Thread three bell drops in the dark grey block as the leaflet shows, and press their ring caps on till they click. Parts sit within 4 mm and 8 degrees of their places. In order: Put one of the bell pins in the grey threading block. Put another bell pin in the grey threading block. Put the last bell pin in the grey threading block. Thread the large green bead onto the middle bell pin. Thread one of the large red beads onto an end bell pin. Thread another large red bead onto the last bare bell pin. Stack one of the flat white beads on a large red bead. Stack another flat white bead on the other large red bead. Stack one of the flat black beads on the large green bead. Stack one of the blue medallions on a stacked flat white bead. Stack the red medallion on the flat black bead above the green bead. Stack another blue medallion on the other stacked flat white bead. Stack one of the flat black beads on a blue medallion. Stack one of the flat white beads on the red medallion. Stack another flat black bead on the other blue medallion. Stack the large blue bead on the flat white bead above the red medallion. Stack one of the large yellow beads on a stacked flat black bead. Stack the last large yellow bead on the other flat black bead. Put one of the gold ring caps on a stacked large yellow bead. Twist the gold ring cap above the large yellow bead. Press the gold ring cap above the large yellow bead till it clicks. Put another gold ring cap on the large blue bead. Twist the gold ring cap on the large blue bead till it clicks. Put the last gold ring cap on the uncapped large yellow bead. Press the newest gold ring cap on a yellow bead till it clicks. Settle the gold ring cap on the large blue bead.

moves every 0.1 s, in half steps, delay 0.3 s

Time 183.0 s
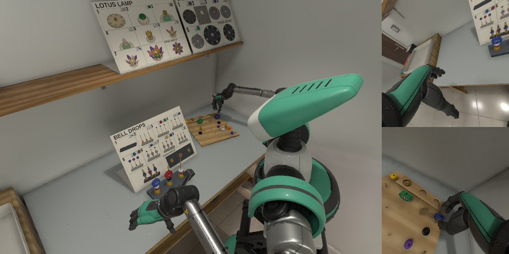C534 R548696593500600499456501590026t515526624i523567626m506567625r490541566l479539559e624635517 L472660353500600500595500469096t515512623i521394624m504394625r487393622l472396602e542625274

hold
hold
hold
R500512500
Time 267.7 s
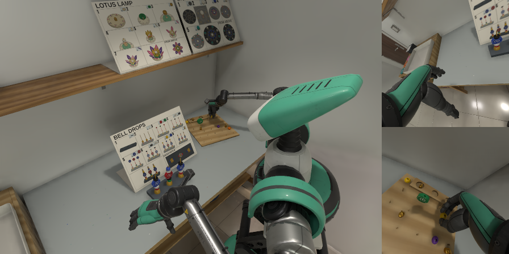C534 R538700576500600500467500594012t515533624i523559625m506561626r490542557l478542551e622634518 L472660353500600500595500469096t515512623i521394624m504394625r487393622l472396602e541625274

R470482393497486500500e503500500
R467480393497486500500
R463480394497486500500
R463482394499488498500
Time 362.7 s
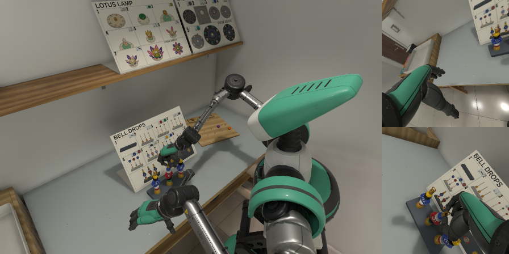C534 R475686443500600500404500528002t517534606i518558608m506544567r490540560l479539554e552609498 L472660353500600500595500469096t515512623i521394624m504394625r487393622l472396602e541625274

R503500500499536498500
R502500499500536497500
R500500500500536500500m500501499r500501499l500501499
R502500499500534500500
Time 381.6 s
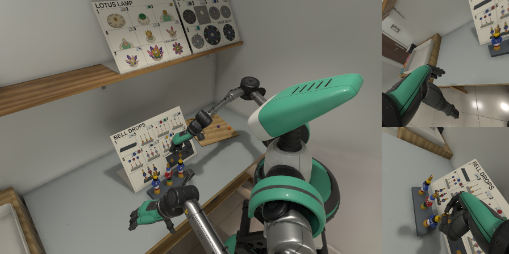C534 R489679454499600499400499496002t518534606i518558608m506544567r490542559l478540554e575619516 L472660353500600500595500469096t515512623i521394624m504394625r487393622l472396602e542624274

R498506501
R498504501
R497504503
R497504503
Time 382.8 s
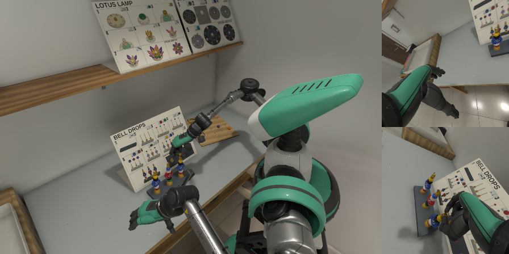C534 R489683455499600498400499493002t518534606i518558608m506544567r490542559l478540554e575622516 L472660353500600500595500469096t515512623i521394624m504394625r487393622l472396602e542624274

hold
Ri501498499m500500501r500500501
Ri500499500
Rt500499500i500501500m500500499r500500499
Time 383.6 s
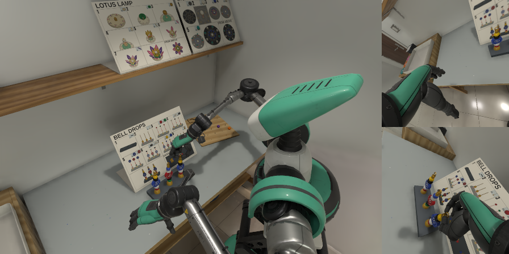C534 R489684454499600498400499493003t518533606i518559608m506544567r490542559l478540554e575622516 L472660353500600500595500469096t515512623i521394624m504394625r487393622l472396602e542624274

Rt500496500m500500506r500499505
Rm500500505r500498503l500500502
Rr500500502
Rr500500502l500500502
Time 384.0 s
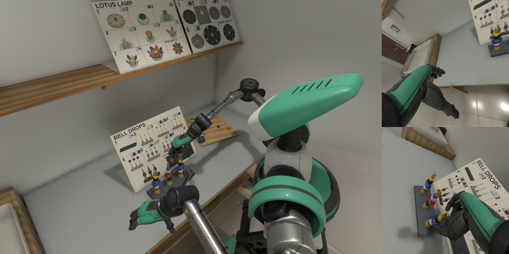C534 R489684454499600498400499493012t517528607i518565608m506543570r490541562l478540555e575622516 L472660353500600500595500469096t515512623i521394624m504394625r487393622l472396602e542624274

R502486499m500500501
R503468500e506484500
R513464502501500504500l501500501e520484504 Le499508498
R525472504502500511500l501499502
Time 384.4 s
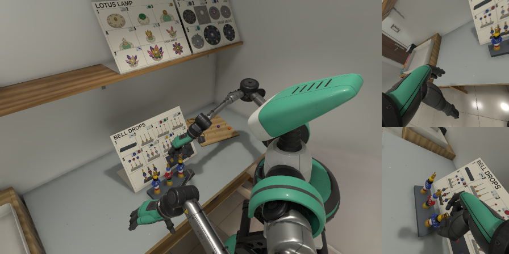C534 R489684454499600498400499493013t518527607i517567608m506543574r490540565l478540557e575622516 L472660353500600500595500469096t515512623i521394624m504394625r487393622l472396602e542624274

R532486506503500513500l500499501
R528490507502500511500l500499501
R517496504
R506498500500500503500
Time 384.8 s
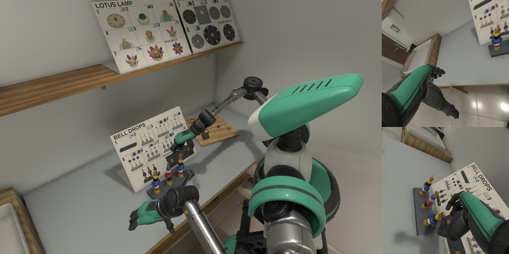C534 R492677455494600499400494493014t518527607i517567608m506543574r490540566l479540559e579620517 L472660353500600500595500469096t515512623i521394624m504394625r487393622l472396602e541625274

R502500499
hold
hold
R500500500500506500500
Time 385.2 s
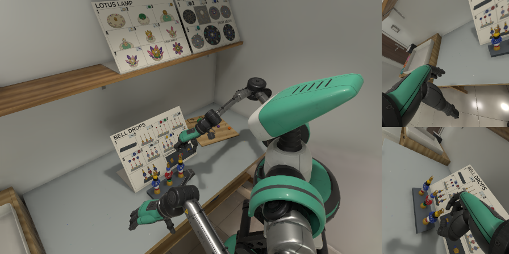C534 R495676456489599499401489493014t518527607i517567608m506543574r490540566l479539560e584622519 L472660353500600500595500469096t515512623i521394624m504394625r487393622l472396602e541625274

R499500498500514500500
R498498494500524500500
R498498491500532500500
R499500490500536500500
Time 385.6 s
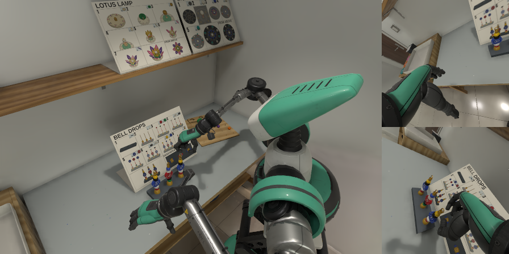C534 R495677456489599500401489496014t518527607i517567608m506543574r490540566l479539560e584622519 L472660353500600500595500469096t515512623i521394624m504394625r487393622l472396602e541625274

R499500493500538500500e457478482
R499500493500538500500 Le500500500
R498500491500536500500
R498496491500536500500
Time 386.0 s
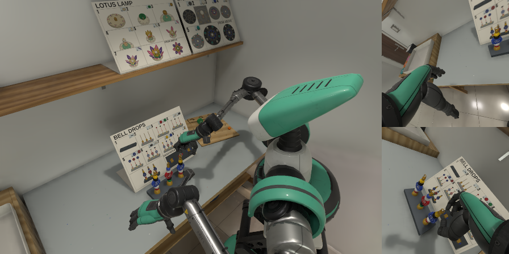C534 R494677454489599502402489519014t518527607i517567608m506543574r490540566l479539560e578620517 L472660353500600500595500469096t515512623i521394624m504394625r487393622l472396602e541625274

R499502493500538497500
R498500491500538500500
R498500491500536500500
R499500493500532500500
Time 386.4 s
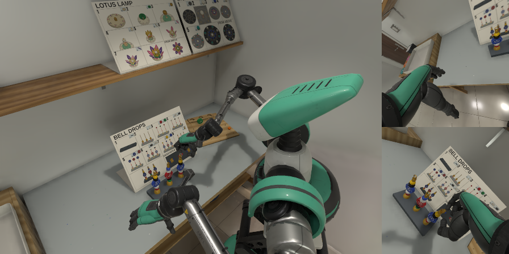C534 R494677453490599505411489545014t518527607i517567608m506543574r490540566l479539560e568616512 L472660353500600500595500469096t515512623i521394624m504394625r487393622l472396602e541625274

R499500493499530498500
R499500496500522500500
R500500497502514499500
hold
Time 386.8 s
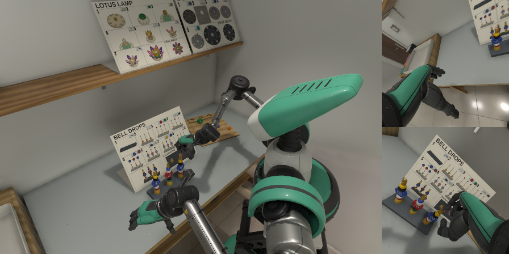C534 R494677452492599507425489565014t518527607i517567608m506543574r490540566l479539560e559614506 L472660353500600500595500469096t515512623i521394624m504394625r487393622l472396602e541625274

R500500500500502500500
hold
hold
hold
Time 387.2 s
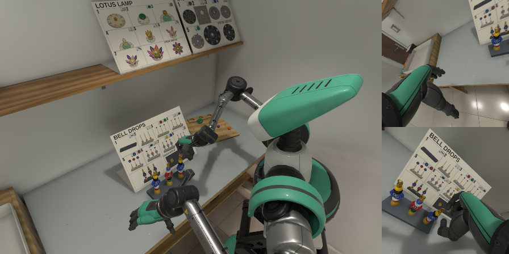C534 R494677451493599508431489572014t518527607i517567608m506543574r490540566l479539560e555614503 L472660353500600500595500469096t515512623i521394624m504394625r487393622l472396602e541625274

R498512501
R500522503
R500524503
R498516501
R498512501
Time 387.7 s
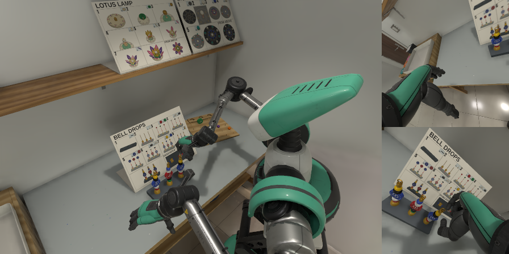C534 R494678451493599508432489572014t518527607i517567608m506543574r490540566l479539560e555615503 L472660353500600500595500469096t515512623i521394624m504394625r487393622l472396602e541625274

R498510501
hold
hold
R501508502
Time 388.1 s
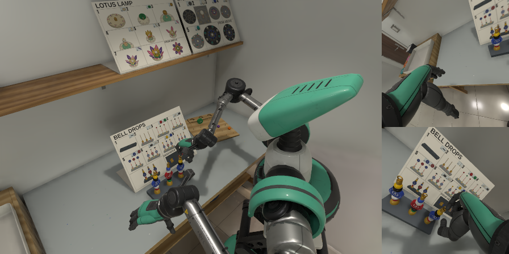C534 R493681452492599508432489572013t518527607i518567607m506543574r490540566l479539560e554616503 L472660353500600500595500469096t515512623i521394624m504394625r487393622l472396602e541625274

hold
Ri499501502
R502500499
R502494499
hold
R499500498499500498500i500500501
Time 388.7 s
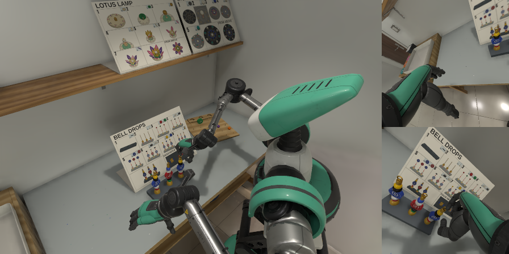C534 R493681452492599508432488572013t518527607i518567606m506543574r490540566l479539560e554617503 L472660353500600500595500469096t515512623i521394624m504394625r487393622l472396602e541625274

R499504498i500499500
R499508498
R498512501
R498514501e497496497
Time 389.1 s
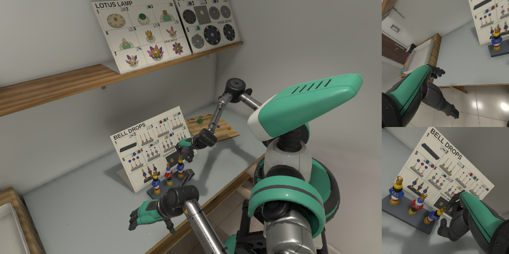C534 R493681452493599508432489572014t518527607i517568608m506543574r490540566l479539560e554617503 L472660353500600500595500469096t515512623i521394624m504394625r487393622l472396602e541625274

R500518503i500501501e499498498
R501520502e497508500
R500520503e496508498
R501524504e497508500
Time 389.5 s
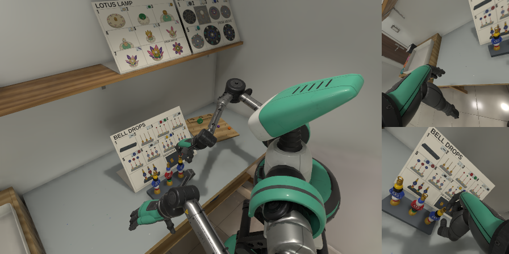C534 R493681451492599508432489572013t518527607i518566607m506543574r490540566l479539560e554616503 L472660353500600500595500469096t515512623i521394624m504394625r487393622l472396602e541625274

Ri499504505
Ri498505506
Ri498506507
R501520502i498506508
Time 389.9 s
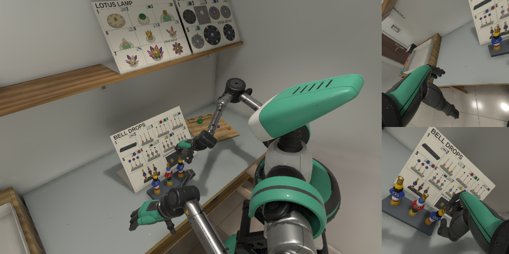C534 R492682451491599508432488572012t518527607i518564604m506543574r490540566l479539560e554616502 L473660353500600500595500469096t515512623i521394624m504394625r487393622l472396602e541625274

R503508500i498507508
R506496500
R504486502i498506506
R501480502i499503503
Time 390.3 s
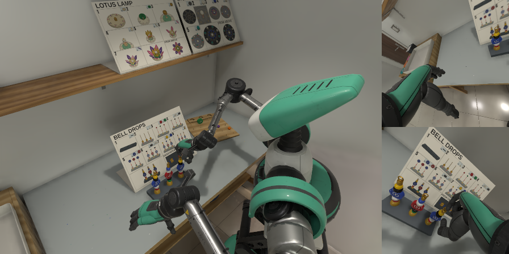C534 R492682451490599508432487572012t518527607i518565605m506543574r490540566l479539560e554616502 L473660353500600500595500469096t515512623i521394624m504394625r487393622l472396602e541625274

R500482500i500499499
Ri501496496
Ri501496496
Ri501497497
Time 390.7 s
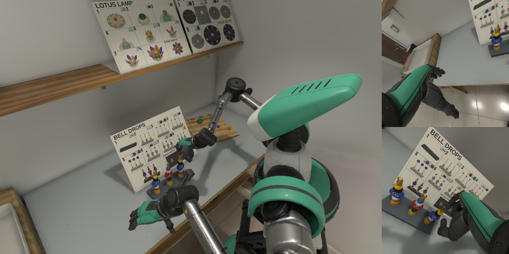C534 R493679451493599508431489572016t518527607i516572613m506543574r490540566l479539560e555615503 L472660353500600500595500469096t515512623i521394624m504394625r487393622l472396602e541625274

hold
R498498501500494500500
R497496503499488498500
R495494507499480496500
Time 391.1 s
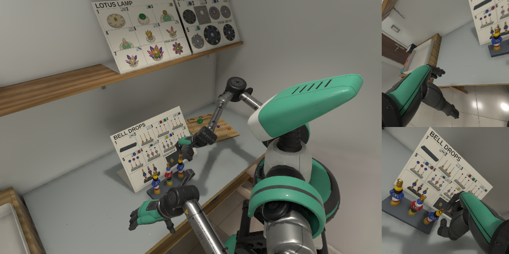C534 R493678451493599508431490572014t518527607i517568609m506543574r490540566l479539560e555615503 L472660353500600500595500469096t515512623i521394624m504394625r487393622l472396602e541625274

R492492509498474494500
R491492511496470495500
R489492512496468495500e538502525
R491492511496466495500e538500522
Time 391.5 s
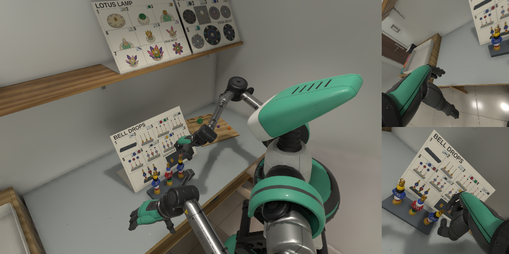C534 R492678452494600506426491566013t518527607i517567608m506543574r490540566l479539560e557615505 L472660353500600500595500469096t515512623i521394624m504394625r487393622l472396602e541625274

R491492511496468495500 Le502498499
R492494509496470495500
R492492509497476497500
R495498507499482498500
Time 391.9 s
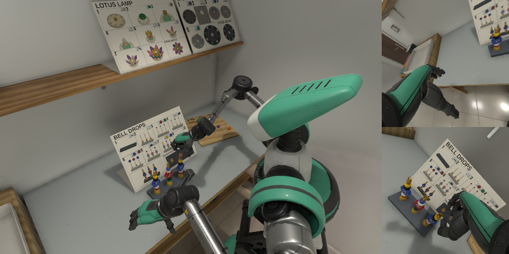C534 R490676454497600503412496548013t518527607i517567608m506543574r490540566l479539560e564616510 L472660353500600500595500469096t515512623i521394624m504394625r487393622l472396602e541625274

R495498504499488498500
hold
hold
hold
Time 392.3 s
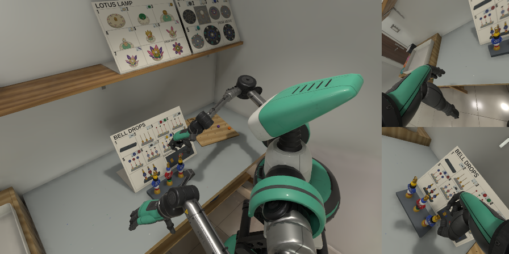C534 R489675456499600500405499531013t518527607i517567608m506543574r490540566l479539560e569616512 L472660353500600500595500469096t515512623i521394624m504394625r487393622l472396602e541625274

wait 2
R500502500
R502506499
R502510499
R502512499
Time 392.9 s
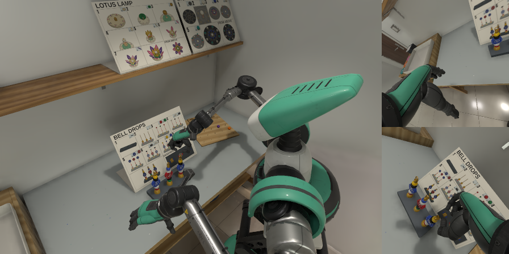C534 R489675456500600500404500529013t518527607i517567608m506543574r490540566l479539560e570617513 L472660353500600500595500469096t515512623i521394624m504394625r487393622l472396602e541625274

R502512499
R502510499
R500510500
R500512500
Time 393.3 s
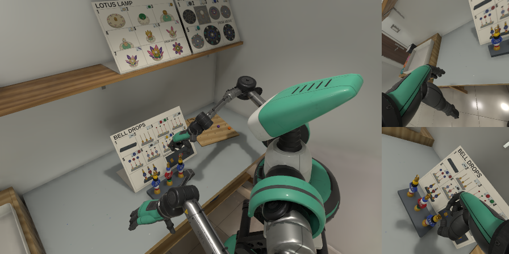C534 R489677455500600500404500529013t518527607i517567608m506543574r490540566l479539560e569618513 L472660353500600500595500469096t515512623i521394624m504394625r487393622l472396602e541625274

R500512500
R502512499
R502510499
R502510499
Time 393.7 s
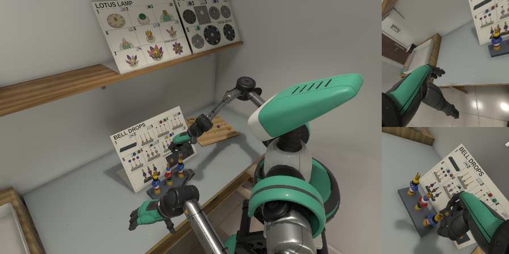C534 R489680455500600500404500529013t518527607i517567608m506543574r490540566l479539560e569619513 L472660353500600500595500469096t515512623i521394624m504394625r487393622l472396602e541625274

R502512499
R502512499
R502512499
R502512499
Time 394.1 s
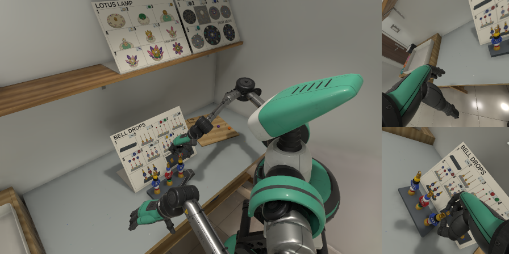C534 R489682455500600500404500529013t518527607i517567608m506543574r490540566l479539560e569620513 L472660353500600500595500469096t515512623i521394624m504394625r487393622l472396602e541625274

R500512500
R500510500
R502508499
R502506499
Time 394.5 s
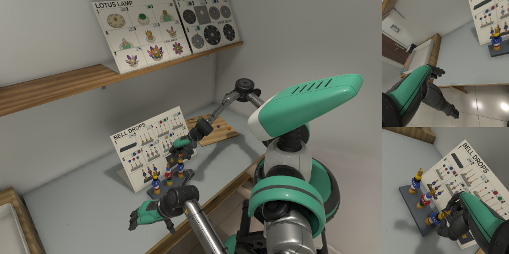C534 R489685455500600500404500529013t518527607i517567608m506543574r490540566l479539560e568621513 L472660353500600500595500469096t515512623i521394624m504394625r487393622l472396602e541625274

hold
hold
Rt500499500i500499500
Rt500504500i501495500
